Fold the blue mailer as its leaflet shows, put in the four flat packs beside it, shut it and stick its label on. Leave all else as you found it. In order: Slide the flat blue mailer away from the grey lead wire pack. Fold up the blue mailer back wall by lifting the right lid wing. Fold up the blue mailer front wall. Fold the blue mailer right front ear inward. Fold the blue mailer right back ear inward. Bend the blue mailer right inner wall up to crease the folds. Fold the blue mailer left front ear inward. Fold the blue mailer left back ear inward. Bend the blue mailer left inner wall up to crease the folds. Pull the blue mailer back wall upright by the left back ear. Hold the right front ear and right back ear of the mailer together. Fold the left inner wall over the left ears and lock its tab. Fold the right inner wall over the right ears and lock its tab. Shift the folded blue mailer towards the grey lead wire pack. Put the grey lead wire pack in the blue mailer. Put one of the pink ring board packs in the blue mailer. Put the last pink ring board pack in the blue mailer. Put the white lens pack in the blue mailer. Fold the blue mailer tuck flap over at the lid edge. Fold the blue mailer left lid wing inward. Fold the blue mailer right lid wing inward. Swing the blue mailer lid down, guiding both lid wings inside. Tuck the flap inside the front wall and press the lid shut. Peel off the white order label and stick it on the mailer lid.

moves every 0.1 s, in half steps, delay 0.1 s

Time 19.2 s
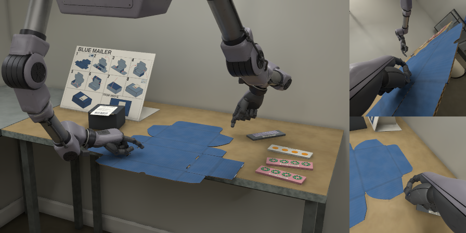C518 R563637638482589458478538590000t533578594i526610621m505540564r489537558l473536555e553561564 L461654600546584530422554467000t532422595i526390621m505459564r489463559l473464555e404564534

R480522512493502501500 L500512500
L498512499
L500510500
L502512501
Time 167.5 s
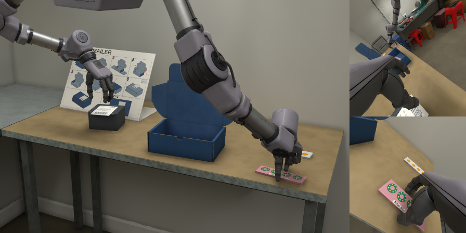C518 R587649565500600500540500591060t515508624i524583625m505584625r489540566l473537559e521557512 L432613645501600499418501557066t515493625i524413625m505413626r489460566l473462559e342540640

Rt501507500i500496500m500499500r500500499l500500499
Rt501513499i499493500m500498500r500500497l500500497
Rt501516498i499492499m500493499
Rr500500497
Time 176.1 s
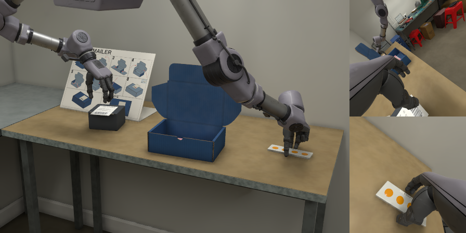C518 R605649612500600500550500587066t515506625i524587626m505587625r489540566l473538559e537563552 L431613645501600499418501557066t515493625i524413625m505413626r489460566l473462559e342540640

R500502500t500501500m500498501
Rt500505500i500496500m500495501
Rt500508500i499493500m500491500
Rt500511500i499490500m500489500
Rt500510500i499490500m500493500
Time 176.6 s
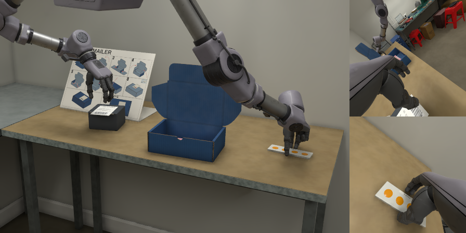C518 R606648612500600500550500587056t515511625i524582626m505582625r489540566l473538559e537564552 L432613645501600499418501557066t515493625i524413625m505413626r489460566l473462559e342540640

Rt500505500i500498500m500498500
Rt500510499i500497499m500496499r500500497l500500498
Rt501514498i500496499m500494498
Rm500493498r500500497l500500497
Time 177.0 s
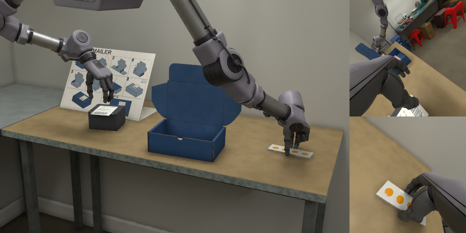C518 R605648612500600500550500587047t515516625i523578625m505578625r489540564l473538558e537563552 L432613645501600499418501557066t515493625i524413625m505413626r489460566l473462559e342540640

Rt501515497i500493499m500491498r500500497
Rl500500498
Rr500500497l500500498
Rr500501497l500500498
R498500499
R498484499r500501497l500501498
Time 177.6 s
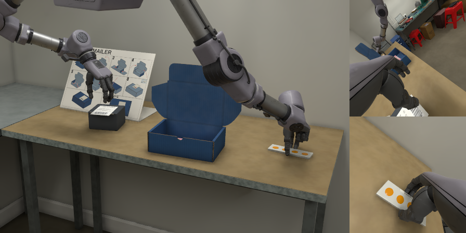C518 R605649612500600500550500587046t515516624i523577625m505577625r489541560l473538554e537563552 L432613645501600499418501557066t515493625i524413625m505413626r489460566l473462559e342540640

R496462498500498500500
R489430492501490498500
R470414480500484500500t500515498r500501499l500501498
R438426463500480500500
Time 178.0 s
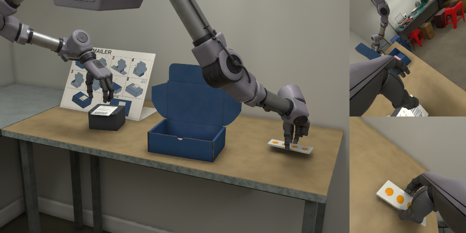C518 R604641611501600500548500588046t515517624i523577625m505577625r488542557l473539553e536563545 L432613645501600499418501557066t515493625i524413625m505413626r489460566l473462559e342540640

R413450450499478502500
R398468444501478503500
R397472446501478503500
R394476456501478503500
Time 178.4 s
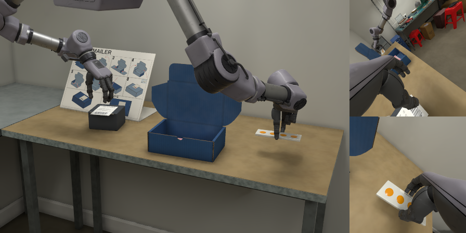C518 R589629602501600500535500594046t515517624i523577625m505577625r488543556l472540551e529560524 L431613645501600499418501557066t515493625i524413625m505413626r489460566l473462559e342540640

R390480472501478503500
R388488498502478501500
R387492522500478500500
R384496536499482502500
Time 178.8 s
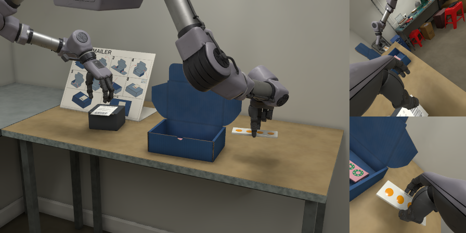C518 R567625596501600500520500598046t514517624i523577625m505577625r488543556l472539551e521555510 L432613645501600499418501557066t515493625i524413625m505413626r489460566l473462559e342540640

R388496541501490503500
R390498542501494503500
R390498542
R388498541
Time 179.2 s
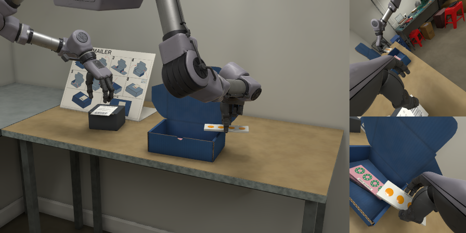C518 R544625604501600500511500599046t514517624i523577625m505577625r488543556l472539551e508560511 L432613645501600499418501557066t515493625i524413625m505413626r489460566l473462559e342540640

R394502539
R405524536t502515498l500501500
R421550531
R452566518
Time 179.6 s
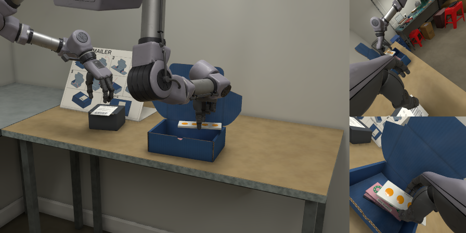C518 R522626612501600500511500599046t515517624i523577625m505577625r488543556l472540551e485566518 L431613645501600499418501557066t515493625i524413625m505413626r489460566l473462559e342540640

R484566505500500500500
R503548499
R503532499
R500516500
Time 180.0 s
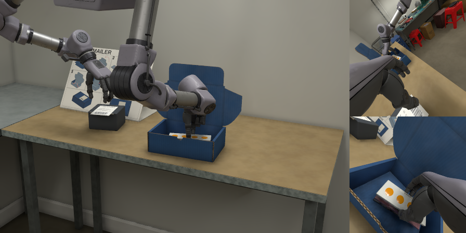C518 R516639615500600500511500599046t515517624i523577625m505577625r488543556l472540551e476568525 L432613645501600499418501557066t515493625i524413625m505413626r489460566l473462559e342540640

R500512500t501511499i500495500m500493499
Rt500504500i500498500m500498500
Rt500499500i500501500m500501500
hold
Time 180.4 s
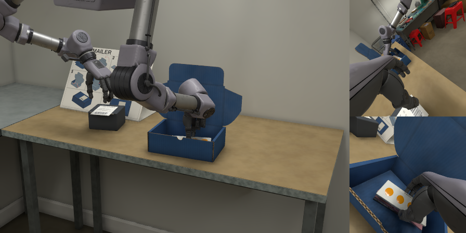C518 R516641615500600500511500599046t515516625i523577625m505576625r488543556l472540551e476568526 L432613645501600499418501557066t515493625i524413625m505413626r489460566l473462559e342540640

Ri500502500m500501500
Rt500499500m500501500
Rt500497500i500503500m500503500
Rt500493500i501506500m500508500r500499503l500499502
Rm500507500r500499505l500499504
